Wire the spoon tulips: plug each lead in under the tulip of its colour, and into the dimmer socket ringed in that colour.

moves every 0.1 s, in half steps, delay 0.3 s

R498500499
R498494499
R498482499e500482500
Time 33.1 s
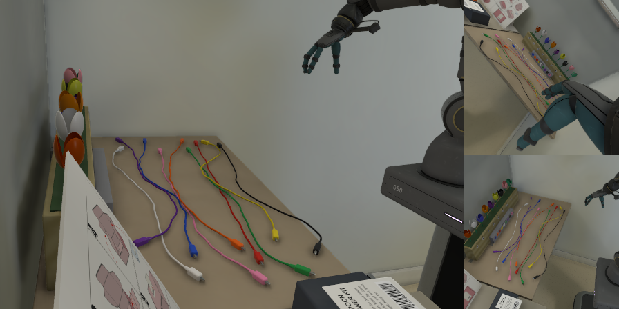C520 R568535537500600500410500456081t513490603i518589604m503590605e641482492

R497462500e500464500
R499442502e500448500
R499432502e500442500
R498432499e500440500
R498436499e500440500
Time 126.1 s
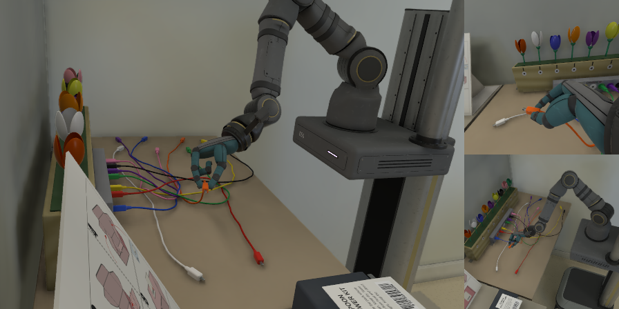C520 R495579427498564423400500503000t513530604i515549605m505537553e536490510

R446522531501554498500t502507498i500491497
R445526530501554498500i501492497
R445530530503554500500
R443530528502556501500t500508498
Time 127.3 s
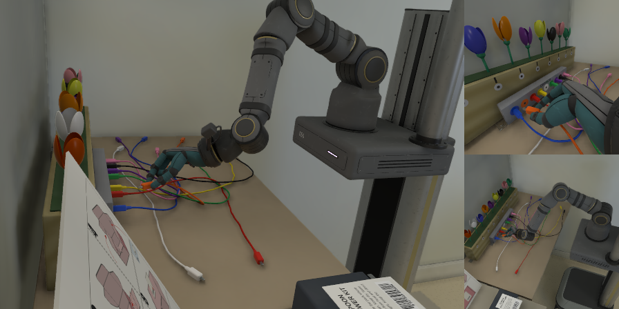C520 R469588439441564451436500577001t514529604i514549605m505537552e534503493

R475530495500530500500t500509497i501491497
R484520497500520500500t500508497i501492497
R492510501500512500500
R497504500
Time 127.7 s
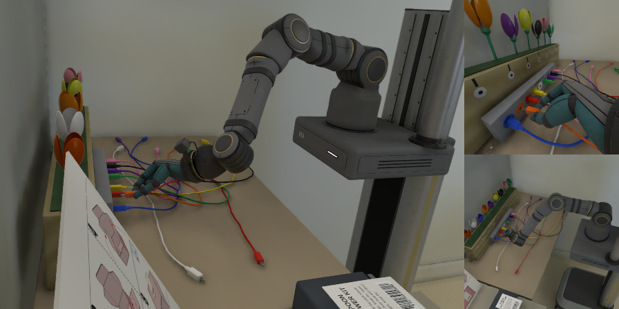C520 R461594440430564468458500591001t514529604i514549605m505537552e533516486

hold
hold
hold
hold
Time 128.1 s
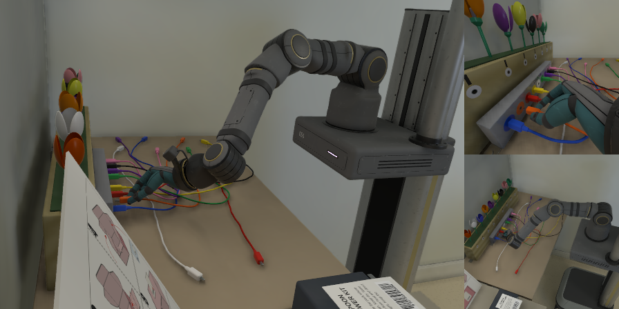C520 R459597440428564474467500594001t514529604i513549605m505537552e534523483

R494500501499498502500t501510497i502490497
R489500501499496502500
R484500500
R484500500
R484500497
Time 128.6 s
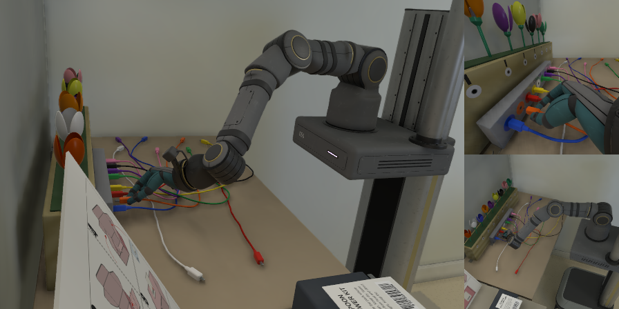C520 R459597439428564474467500594001t514529604i514549605m505537552e534523483

R485500496
R488498495
Rt502512496i502487495
Rt502514495i502485494
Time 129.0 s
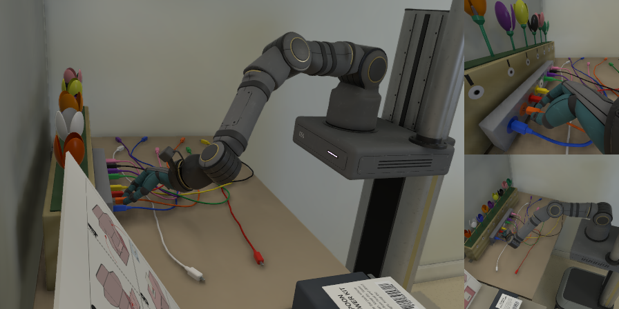C520 R457597439428564473466501594001t513529604i514549605m505537552e534524483

Rt502517494i502482492
Rt503519493i503480491
Rt503521491i502478489
Rt504522490i497478488
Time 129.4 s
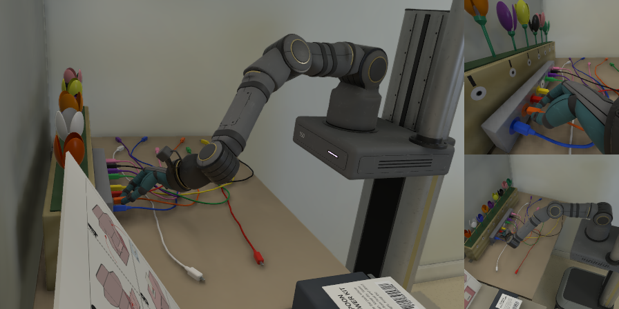C520 R456597439428564473466501594001t513530604i514548605m505537552e534525483

Rt506522490i501478489
hold
hold
R501502498497502503500
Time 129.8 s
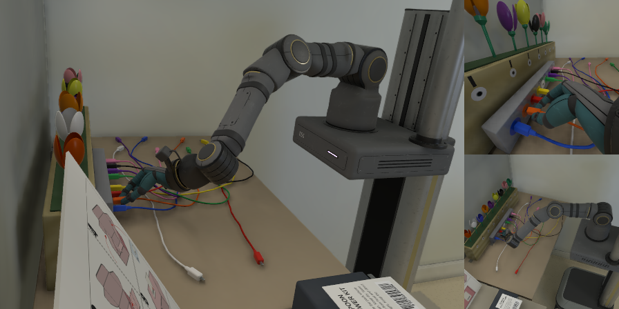C520 R456597439428564473466500594000t512530604i514548605m505537552e534525483

R503504500496504507500
R501506498
R498504499
R494502498t504517493i502484493m500501500
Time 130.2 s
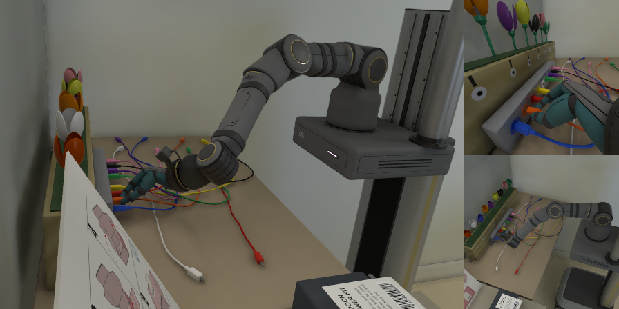C520 R456597439427563473466501594000t513530604i514548605m505537552e534525482

R491500498t504513495i502487495
Rt504516494i503485494
Rt504519493i503483493
Rt504521492i503481491
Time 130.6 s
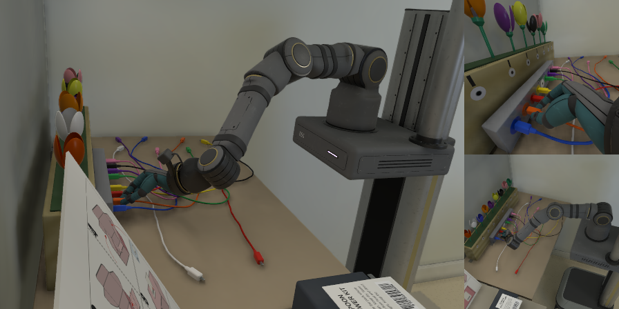C520 R456597439425561474467501595001t513529604i513548605m505538552e535527482

Rt504522490i502478489
Rt505522490i502477488
R494500498i503478489
hold
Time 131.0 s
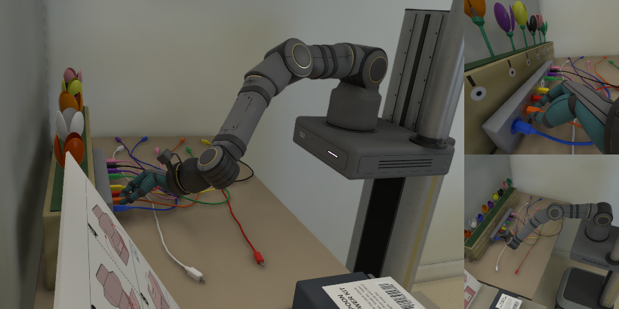C520 R456597439425561474467501595000t513530604i515548605m505538552e535527482

hold
R490500500
R487500497t504520491i503480490
R483500496
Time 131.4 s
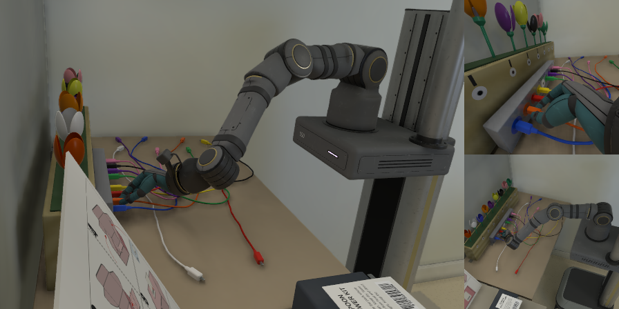C520 R456598438425561474467501595000t514530604i514548605m505538552e535527481

R484500494t504519492i503481491
R485500496t504518493i502481492
Rt505517494
Rt506516494i503481492
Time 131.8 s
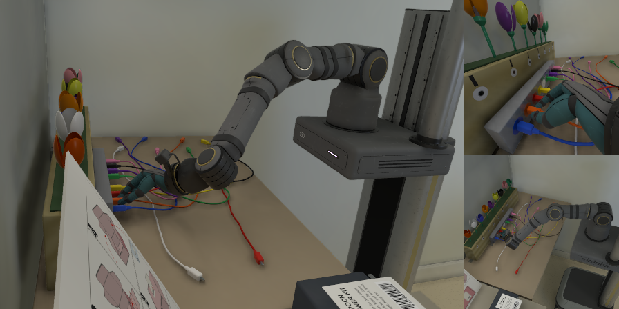C520 R455598438425561474467501595000t514531604i515549605m505538552e535528481

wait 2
R493500499t503508498i501490497
R497500500t500500501i501500500
R500502503t500499500i501501500
R505500504t501499500i501501500
R508488506500498500500t500498500i500502500
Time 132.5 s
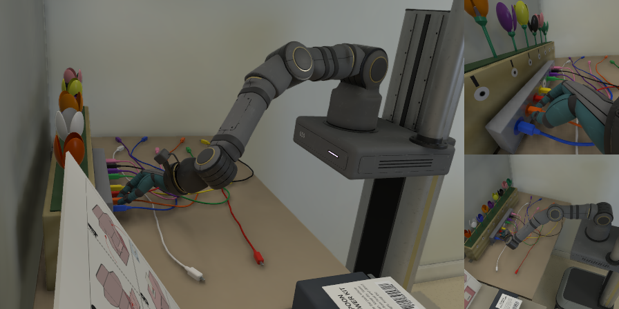C520 R455597438425561474468501595000t513531604i514550605m505538552e535529481

R514472509500492500500t500497500i500502500
R518460510500482500500t500496500i500504500
R521454509502470501500i500502500
R522458505502462501500i499502500m500499504
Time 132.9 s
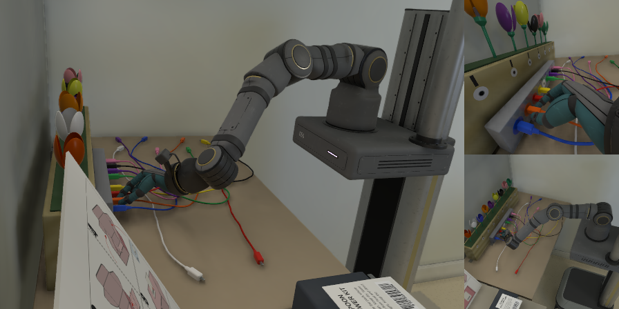C520 R455597438425561473467501594004t513529604i515552606m505538552e535527481

R523466498502454501500t500498500m500500505
R523476488501452498500i498500499m500500505
R525484479501448498500m500500505
R527490470501448498500i499500500e499462530
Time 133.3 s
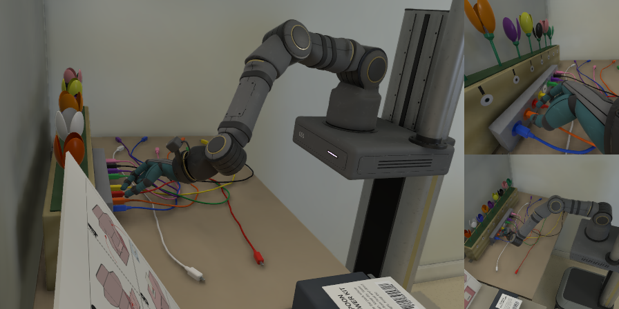C520 R458591439428560465456500590008t513525604i515555606m505538553e533516486

R528494466501448498500
R526496465501448498500t500499500m500500502
R526496462501448498500
R526496462500448500500
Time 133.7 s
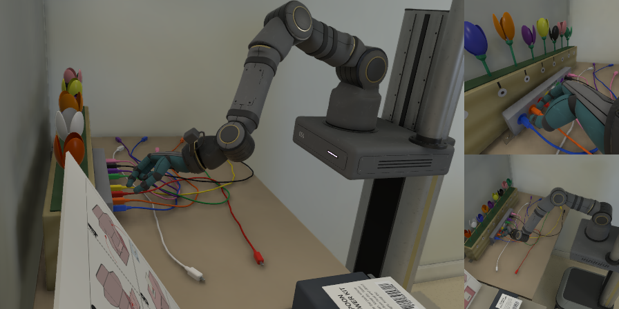C520 R462588435440561448435499576009t513524604i513555605m505537559e534507491

R526496462500448500500m500500501
R526496462500448500500
R526496462503448500500m500499501
R526496462503448500500
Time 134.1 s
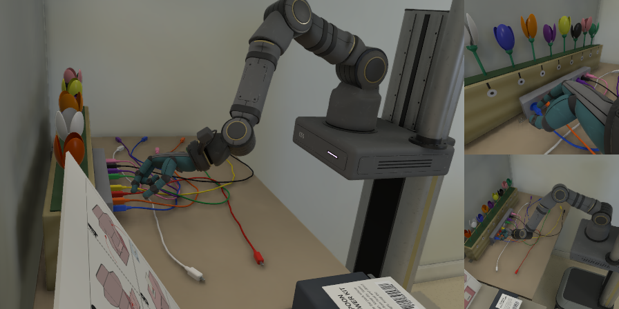C520 R467588429456562435417499556010t513524604i513555606m505537561e533504494

R525496461501448498500
R525496461500448500500
R525496461500448500500
R525500461500446500500
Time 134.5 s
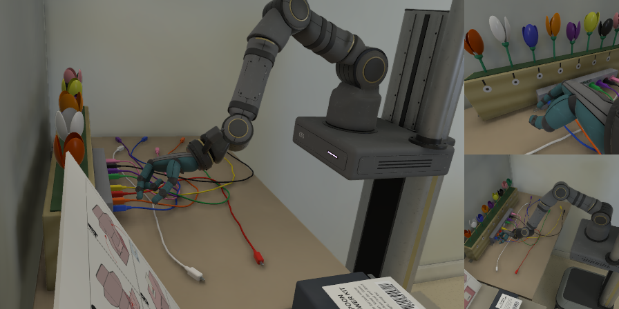C520 R471587423474562426405499532010t513524604i513555606m506537562e533502497

R525502461501446498500
R522508461501446498500
R523514462501448498500
R522520464502448501500
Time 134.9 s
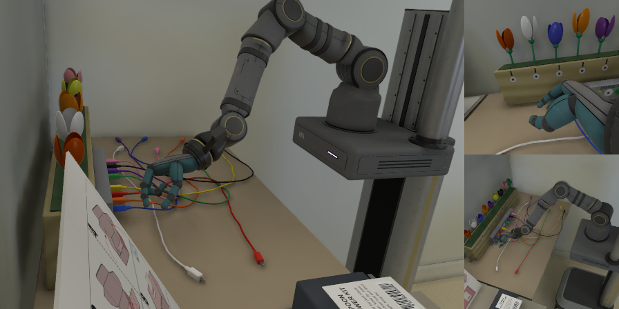C520 R476587416495563422400499505010t513524604i513555606m506536562e530504502

R520522462500448500500
R519524464502448501500
R516524464500448500500
R515524466500450503500
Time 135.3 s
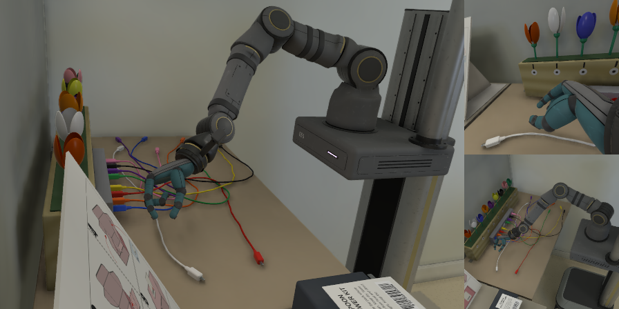C520 R480589410517563424402500478010t513524604i513555606m506536562e526513508

R514524467500450500500
R514524473500454500500
R516524474500458500500
R515520481500468500500
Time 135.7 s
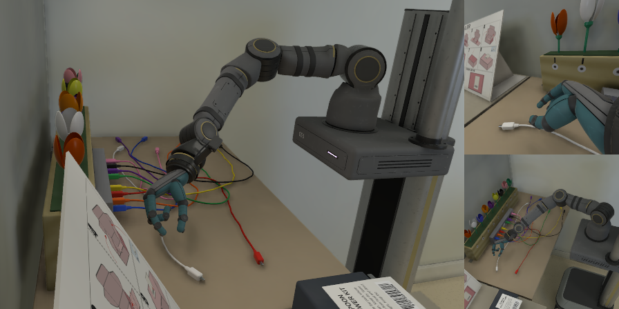C520 R484593404537564432412500452010t513524604i513555606m506536562e523533513

R513514485500476500500
hold
hold
hold
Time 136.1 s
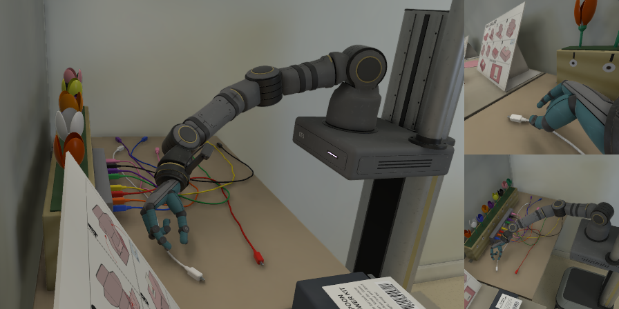C520 R486596400550564442425500434010t513524604i513555606m506536562e526546506

hold
hold
R509502492498498499500
R518506484
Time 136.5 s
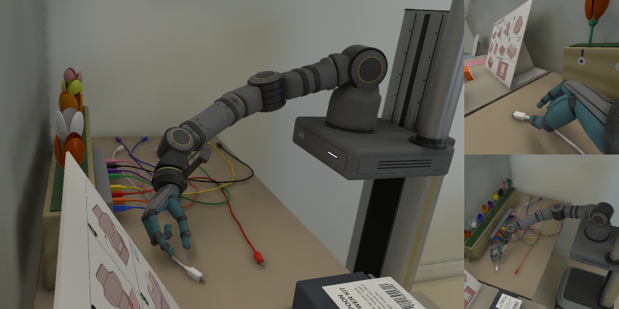C520 R488597399554564446429500430010t513524604i513555606m506536562e528548503

R527518476498496499500
R530530473500496500500
R522532479
R516526487
R508516494
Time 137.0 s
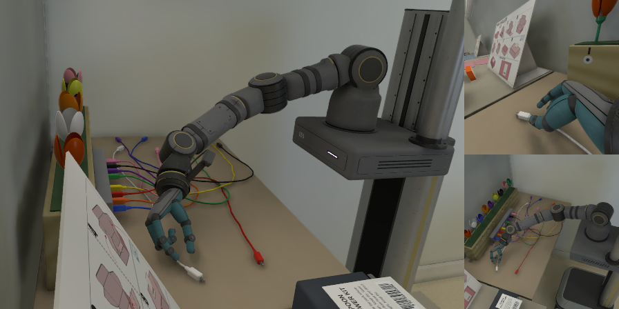C520 R490599397555564446430500429010t513524604i513555606m506536562e528548501

R507508495
R508504494
R509500492
hold
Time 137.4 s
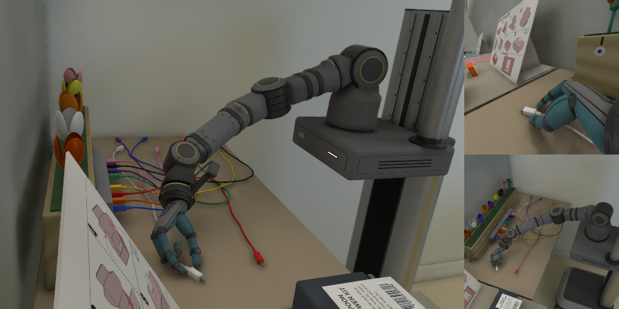C520 R493603395555564447431500428010t513524604i513555606m506536562e530551498

hold
hold
hold
Rt500502501i500496500
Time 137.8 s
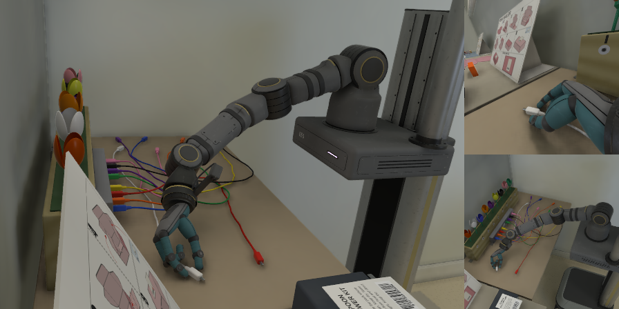C520 R494603393555564447431500428010t513524604i513555606m506536562e531551497

Rt500504501i500494500
Rt500504500i500494500
Rt500506500i501493500
Rt500506500i501493500
Rt500501499i501496499
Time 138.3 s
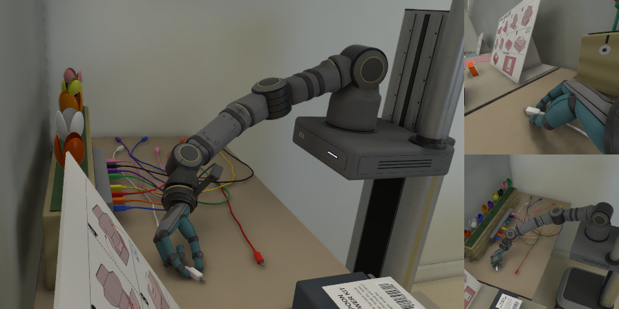C520 R494603393555564447431500428006t513525605i513552606m506536562e531551497

Rt501508497i502491496m500500499
Rt502515494i503484493m500500497
Rt502521492i503482491
Rm500500497
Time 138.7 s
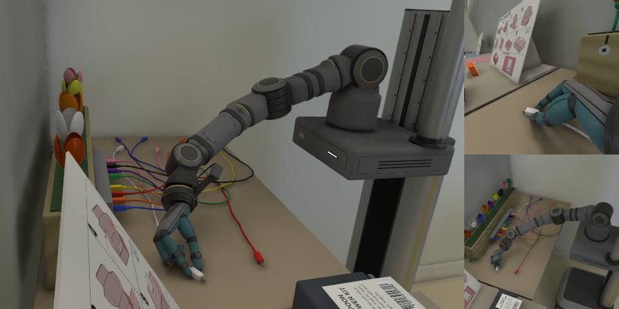C520 R494603393555564447431500428003t513527605i513548607m506536562e531551497

R499496502t502520492i502482491m500500497
R499482504500502500500
R496466507500506500500t504520493m500500497
R494446513500516500500
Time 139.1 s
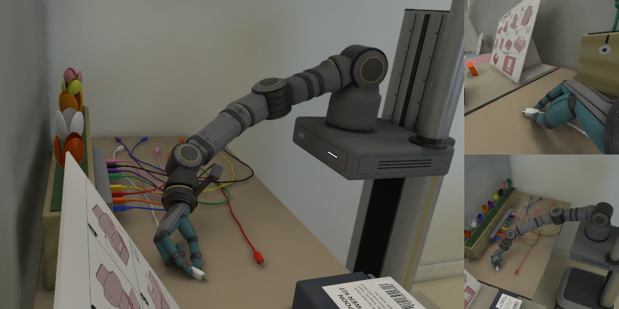C520 R494603393555564447431500428000t512529604i515547606m506536559e531551497

R491436521498528499500
R489436532494538501500m500500498
R486440545489544501500
R481448557483546502500
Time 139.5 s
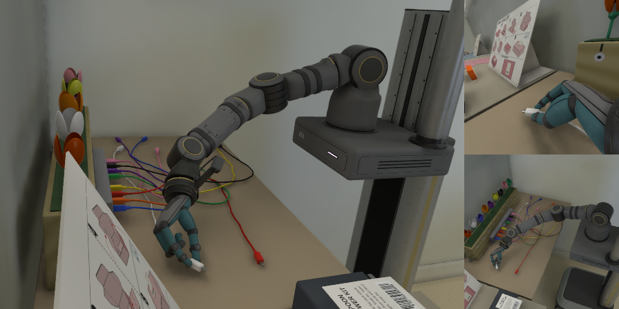C520 R493598394553564445428500431000t512529604i515547606m506537556e528548500

R478454565480548502500t505519492i502481491m500501498
R476460571479548503500e499386533
R473462574482550506500e506390521
R469462576484550507500e511402512
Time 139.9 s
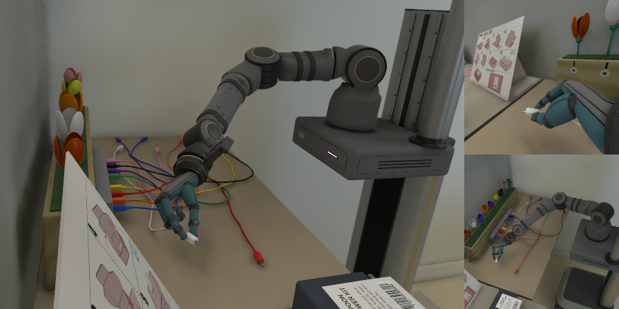C520 R491589399539561431414496448000t512529604i515547606m506537554e523535512

R468462574485550509500
R466466573488552508500
R468470574488552508500
R469476573491552508500
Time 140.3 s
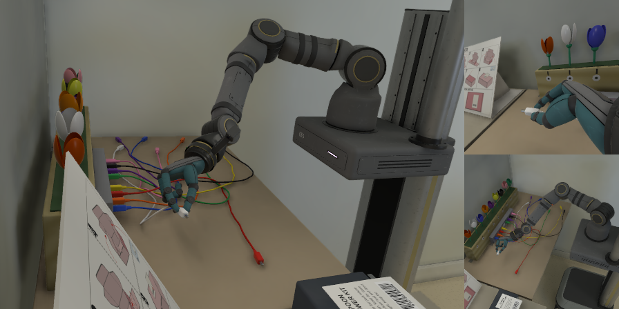C520 R486583409518554418405490472000t513530604i516547606m506538553e523519516

R469482573491550508500
R467492571494550508500t505519493
R467500571495550506500
R467508571499550504500
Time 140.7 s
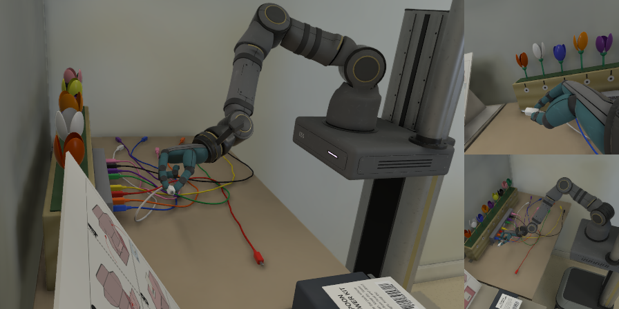C520 R481578420493549413401485499000t513530604i516547606m506538553e525510518

R470516571500550503500
R467520571502550501500
R467524571500550500500
R467524571501550498500
